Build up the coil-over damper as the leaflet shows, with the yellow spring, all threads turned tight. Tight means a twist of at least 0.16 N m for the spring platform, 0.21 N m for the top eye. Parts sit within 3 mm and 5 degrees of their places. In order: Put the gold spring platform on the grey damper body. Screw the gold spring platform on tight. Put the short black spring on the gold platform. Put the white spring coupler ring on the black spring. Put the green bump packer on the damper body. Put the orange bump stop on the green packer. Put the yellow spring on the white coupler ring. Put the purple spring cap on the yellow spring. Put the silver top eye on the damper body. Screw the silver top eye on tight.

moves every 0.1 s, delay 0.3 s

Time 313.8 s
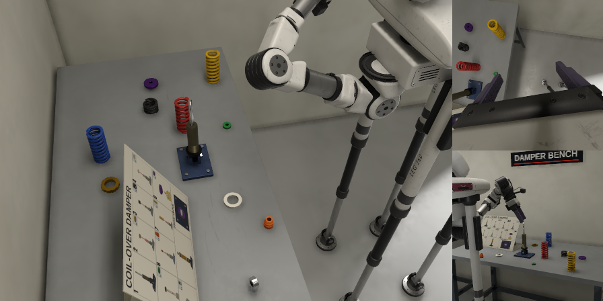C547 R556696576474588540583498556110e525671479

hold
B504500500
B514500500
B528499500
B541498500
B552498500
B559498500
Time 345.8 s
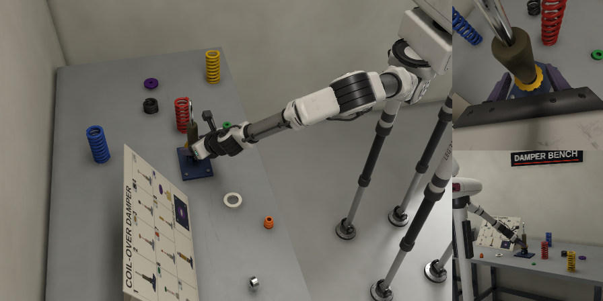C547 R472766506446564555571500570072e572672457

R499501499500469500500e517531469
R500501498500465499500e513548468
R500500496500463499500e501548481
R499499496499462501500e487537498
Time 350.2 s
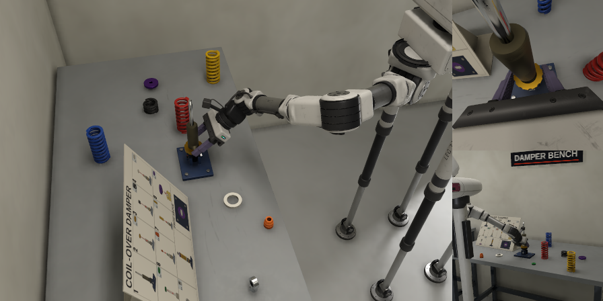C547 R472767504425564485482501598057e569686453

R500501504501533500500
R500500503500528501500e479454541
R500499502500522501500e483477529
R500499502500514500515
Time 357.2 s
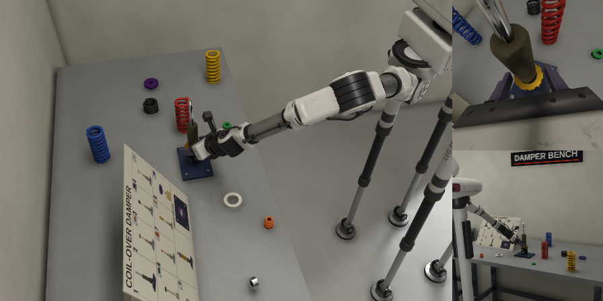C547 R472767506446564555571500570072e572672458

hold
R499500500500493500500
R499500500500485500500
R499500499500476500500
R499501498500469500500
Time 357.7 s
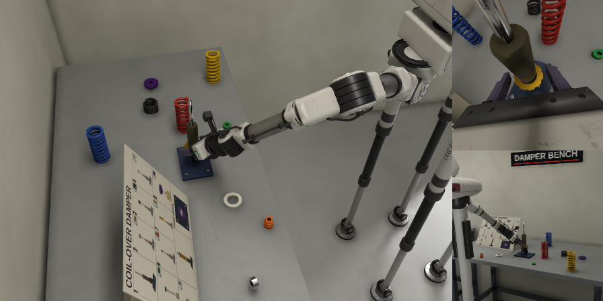C547 R472767506446564555571500570072e572672458

R500501498500465499500e513547468
R500500497500463499500e501547481
R499499496499462500500e486536499
R499499497499461501500e473522515
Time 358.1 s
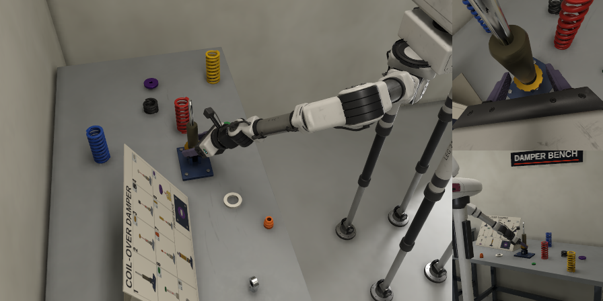C547 R471767506431564534545500590072e577678450

R499500497500460501500e463509529
R500500498500460501500
R500500498499460500500e460510540
R501501498499459500500
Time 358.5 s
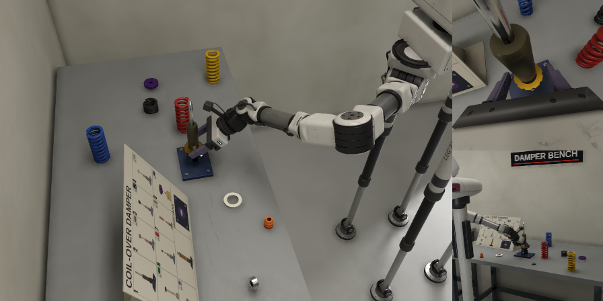C547 R471767504424564493490500600072e573693447

R501500498499459500500
R501500499499460500500
R501501499499460500500e472513549
R502501500499460500500e475502554
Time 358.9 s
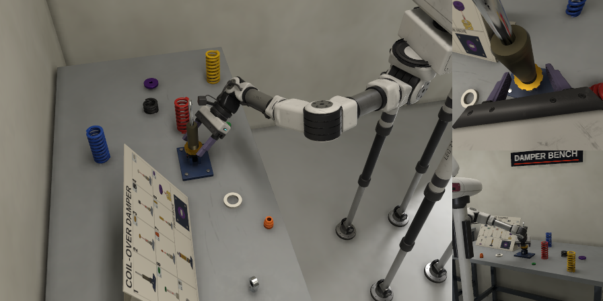C547 R472767503441564451436500577072e557698463

R502500500500461500500e478494557
R502498500500461500500e482497558
R502498500500463500500
R501499501500467500500
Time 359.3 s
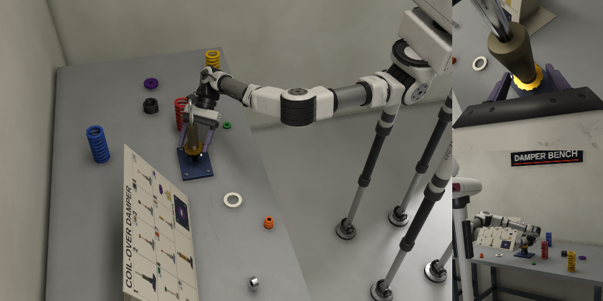C547 R473767502479564426404501528072e545703483

R501501500500473500500
R501501500499480500478
R501500499499488500500
hold
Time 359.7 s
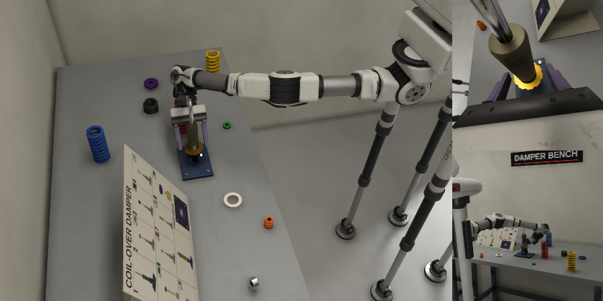C547 R473767503521564426404501474072e539707505

hold
hold
R499499500500504501500
R499499499500511501492
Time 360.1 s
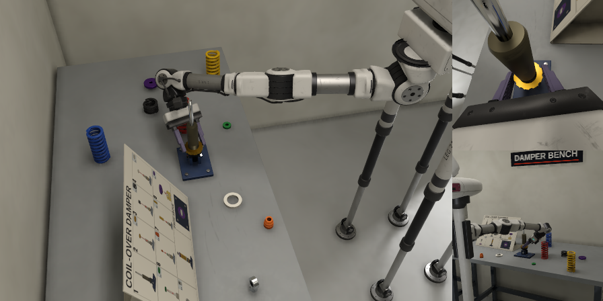C547 R474767503536563431411501455056e538714517

R498499499500519501500e502473465
R497499499500527500500
R497499499500532500500
R497499499500536501500
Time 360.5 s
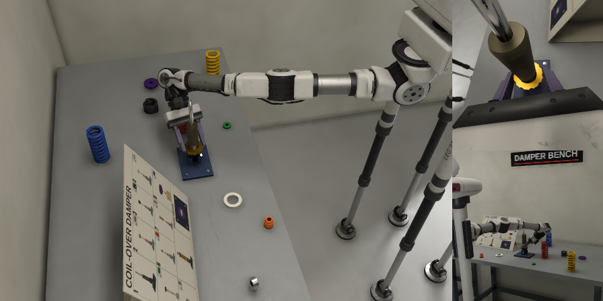C547 R474767503530563429408501462056e538711512

R497499499500538500500
R497499500500539500500
R497499500500538500500
R497500501500538500500e523484457
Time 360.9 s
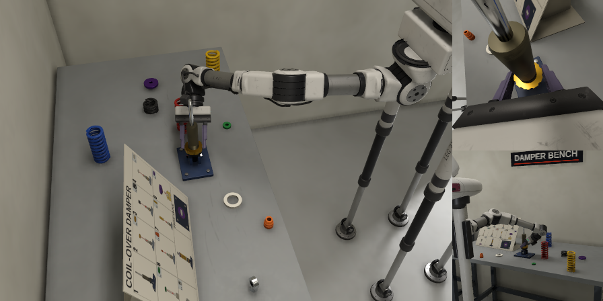C547 R473767503495563423400501506056e542697495

R497499501500539500500e526491454
R497500501500539500500e530494453
R497499502500539500500e533499453
R497499502500538501500
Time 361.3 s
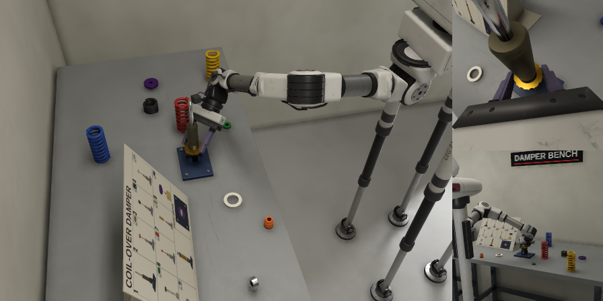C547 R472767503454564438420500559056e551687478

R498499502500538501500e537503459
R498499502500539500500e537507462
R498499503500539500500
R499500503500539501500
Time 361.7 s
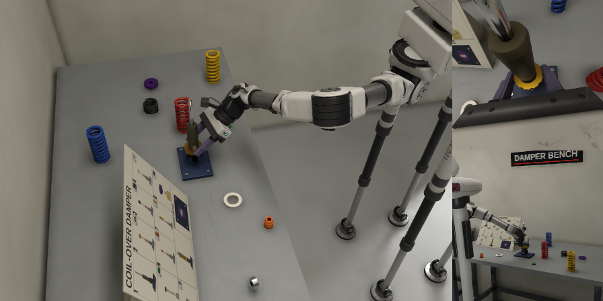C547 R472767504428564473465500594056e564685458

R499500503500538501500
R499500503500535501500
R500500503500530501500
R499499502500522501500e486482523
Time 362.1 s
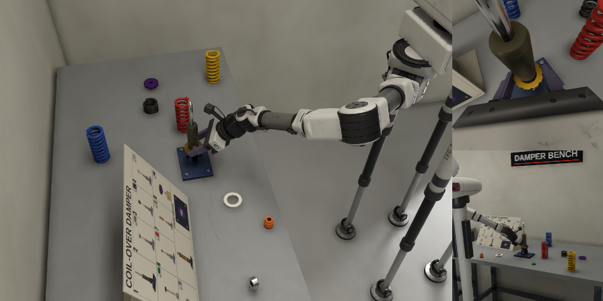C547 R472767505426564517522500597056e578684447

R499499502500513501516
R499499502500506501500
hold
hold
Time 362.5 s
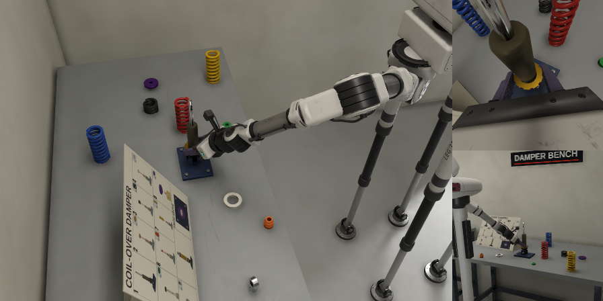C547 R472767505440564548562499578056e574671456

R499499501
hold
hold
hold
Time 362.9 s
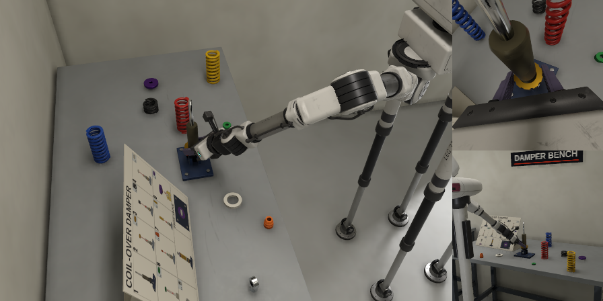C547 R472767505443564551566499575056e573671458

hold
hold
R499500500500493500500
R499500500500486500500
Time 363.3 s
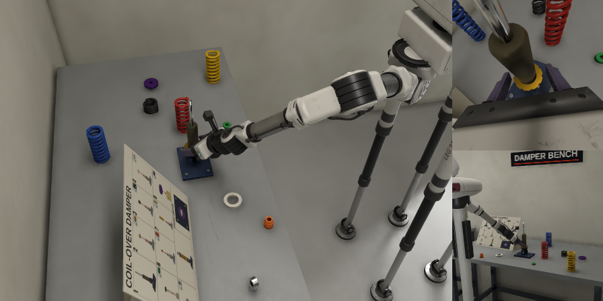C547 R472767506442563551566500575072e573671457

R499500499500477500500
R499501498500471499500
R500500497500466499500e511555470
R499499497499463500500e496550487
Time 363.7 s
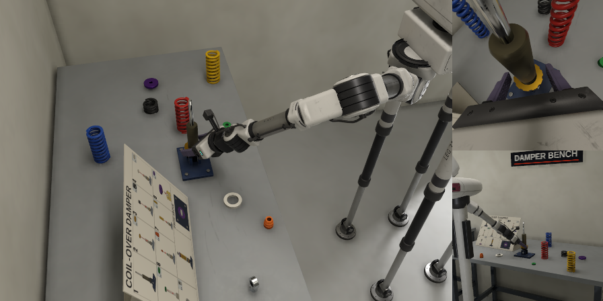C547 R472767506437563545558500581072e575673455

R499498497499461501500e481534505
R500499497500461501500e469515521
R500500498500461501500
R500500498499461500500e460509536
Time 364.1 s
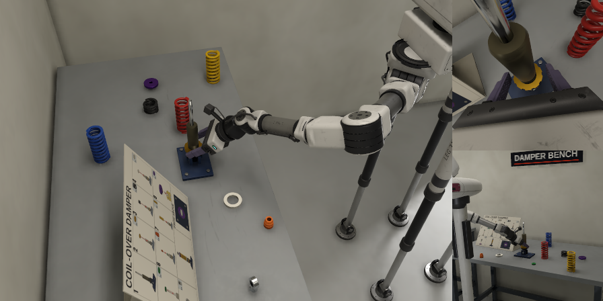C547 R471767505424564511514500599072e578692444

R500501498499461500500
R500500498499461500500
R501501499500461500500
R502501499500462500500
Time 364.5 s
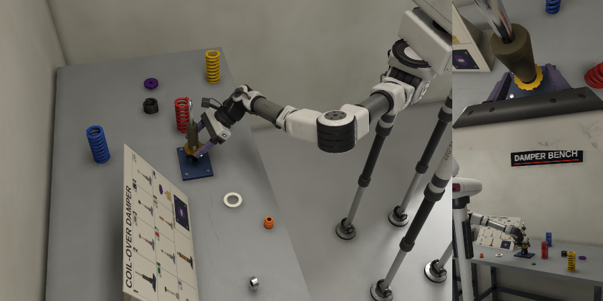C547 R472767504430564468458500591072e564698454

R502501500499462500500e473505549
R502501500499461500500e476491554
R502499500499461500500e479487558
R502498500499462500500e484491558
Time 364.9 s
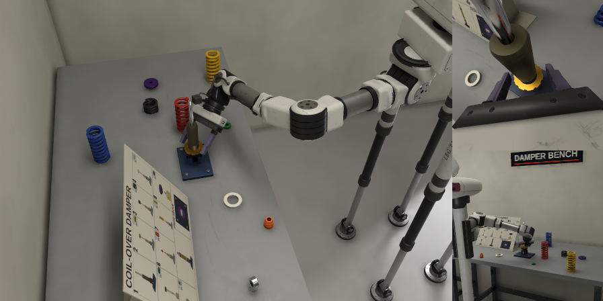C547 R472767503459564435416500554072e551705471

R501498501500465500500
R501498501500468500500
R502501500500474500500
R501501500500482500478
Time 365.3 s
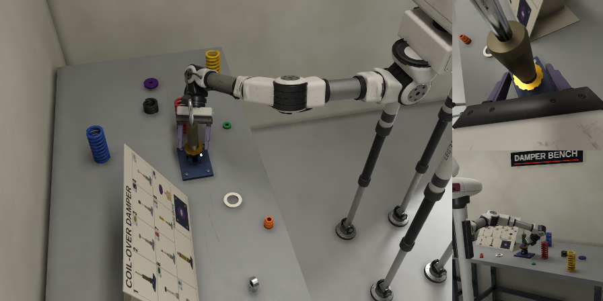C547 R473767502501563422400501499072e541702496

R501500499500491500500
hold
hold
hold
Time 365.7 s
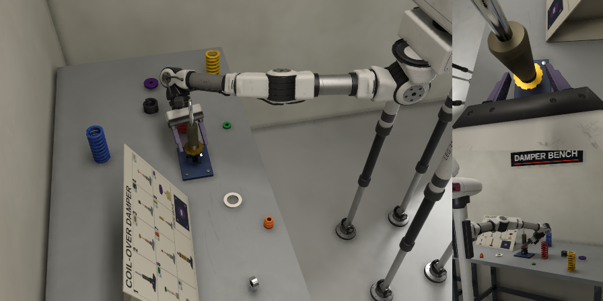C547 R474767503531563429408501461072e538711513

hold
hold
R499500499500506501490
R498500499500513501500
R498500499500523500500
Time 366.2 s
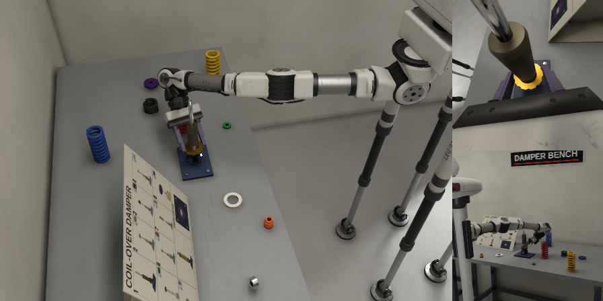C547 R474767503533563430409501459057e538712514

R497500499499531500500
R497500499500536501500
R497500499500538501500
R497500500500538500500
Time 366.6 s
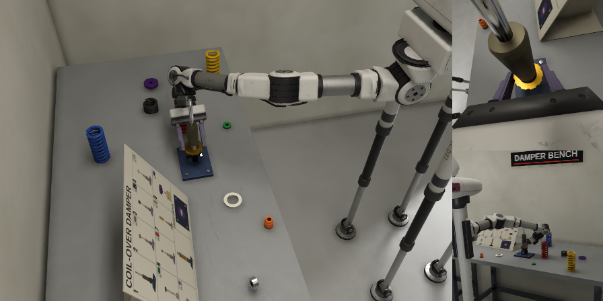C547 R474767503514563424402501483057e539706504

R497500500500538500500
R497500501500539500500
R497500501500539500500e526484457
R497500501500539500500
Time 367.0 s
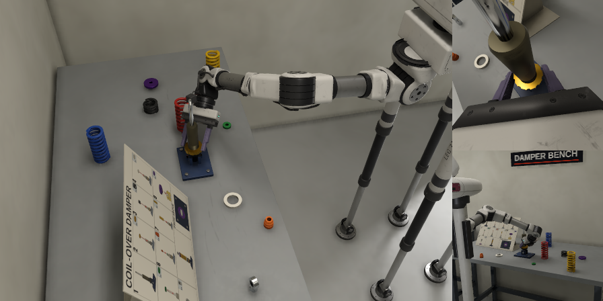C547 R473767503471563428407501537057e545693487

R497499502500538500500
R498500502500538500500e535501454
R498500502500539500500
R499500502500539500500e538509459
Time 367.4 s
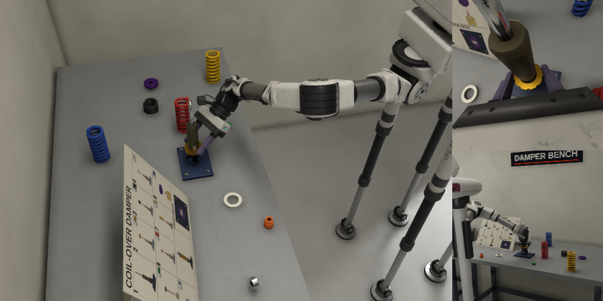C547 R472767503437564456443500582057e556685469

R499499503500539500500
R499500503500539500500e524485486
R500500503500538501500
R501500503499536501500
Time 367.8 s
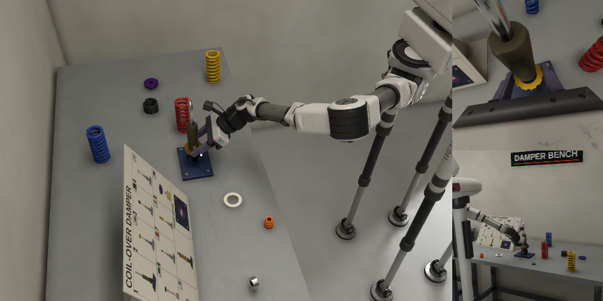C547 R471767504423564498497500600057e571686451

R501500502499533501500
R501499502499526500500e486480523
R501499501499518500516
R500499501499510500500
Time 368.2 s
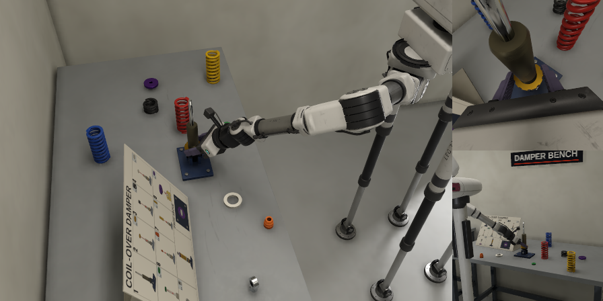C547 R472767505434564539550499586056e577677450

hold
hold
hold
hold
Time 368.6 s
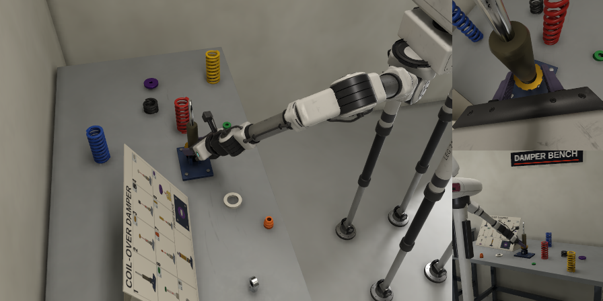C547 R472767506445564553569499572056e573672457

hold
hold
R500500500500494501500
R499500499500486501500
R499500499500476500500
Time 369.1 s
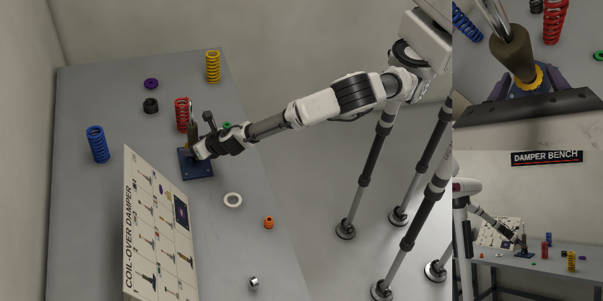C547 R472767506445564553569500573072e573672457

R499501499500469500500
R500501498500465499500
R500500496500462500500
R499499496500461501500e485536500
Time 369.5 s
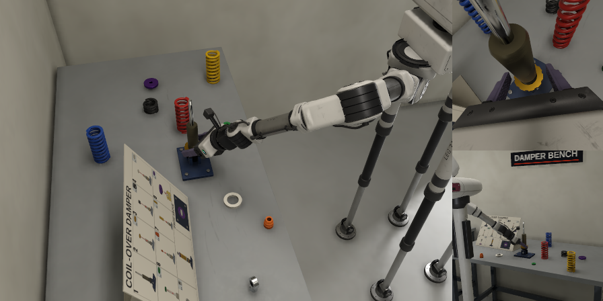C547 R471767506432564537548500588072e576674453

R499499497500461501500e472519517
R500500498499462500500e464507529
R500500498499461500500
R500500498500461500500e462508539
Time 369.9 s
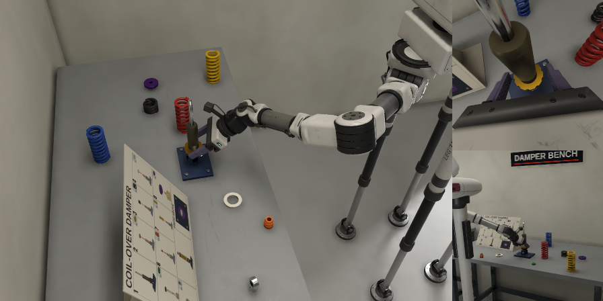C547 R471767504423564496494500600072e576692446

R500500498500461500500
R501500498499461500500
R502500499499461500500
R501500499499461500500
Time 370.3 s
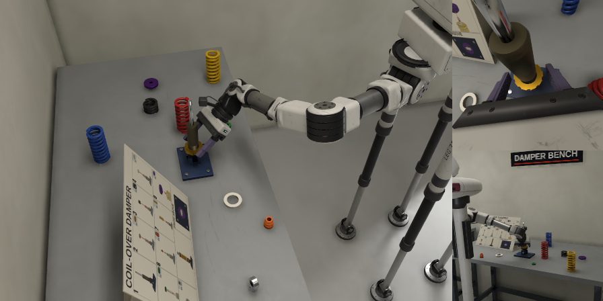C547 R472767503438564455442500581072e561696459

R502501500499462500500e476505550
R502501500499462500500e479495555
R502498500499462500500e482494558
R502499501500464500500
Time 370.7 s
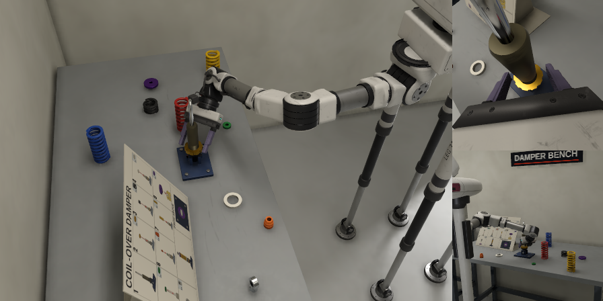C547 R473767502473564428407501536072e548703477

R501499501500468501500
R501501500500475500500
R501500499500483500478
R501499499500492500500
